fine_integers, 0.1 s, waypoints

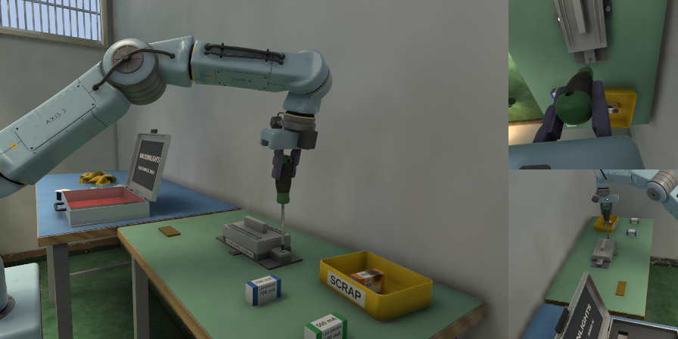R 630 -219 196, -1 21 -98, 100 5 0, 31. Base. Camera 192 -733 278, 56 82 -12, 83 -56 1
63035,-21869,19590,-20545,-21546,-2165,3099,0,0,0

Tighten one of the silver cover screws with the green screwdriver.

62582,-23218,19190,-28377,-10960,-2979,2234,19,-2,0
